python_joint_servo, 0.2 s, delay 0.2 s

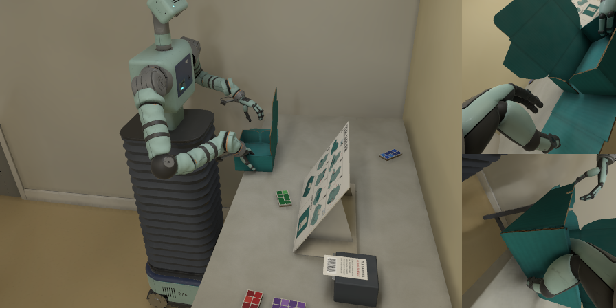R joints 20 46 -50 118 47 -54 -18, 377 -112 17, 50 -8 -86, 8 100 -4, 10, tips 11 28 103, 18 50 104, 4 52 104. L joints -18 50 -20 139 23 -51 45, 318 224 81, 32 -10 -94, -88 33 -33, 50, tips 13 -8 105, 18 -71 106, 4 -71 106. Torso joints 347. Base. Camera 687 -1552 922, -24 84 -49, 97 23 -7
right.servo_j([0.347, 0.798, -0.873, 2.063, 0.821, -0.951, -0.315])
right.gripper.move(0.010)
right.move_thumb(0.011, 0.028, 0.103)
right.move_index(0.018, 0.050, 0.104)
right.move_middle(0.004, 0.052, 0.104)
left.servo_j([-0.311, 0.870, -0.344, 2.433, 0.394, -0.895, 0.784])
left.gripper.move(0.050)
left.move_thumb(0.013, -0.008, 0.105)
left.move_index(0.018, -0.071, 0.106)
left.move_middle(0.004, -0.071, 0.106)
torso.move(0.347)
base.move(0.000, 0.000, 0.000)

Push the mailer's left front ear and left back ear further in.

right.servo_j([0.345, 0.796, -0.873, 2.062, 0.815, -0.952, -0.314])
right.gripper.move(0.027)
right.move_thumb(0.013, 0.018, 0.105)
right.move_index(0.018, 0.058, 0.105)
right.move_middle(0.004, 0.057, 0.105)
left.gripper.move(0.051)
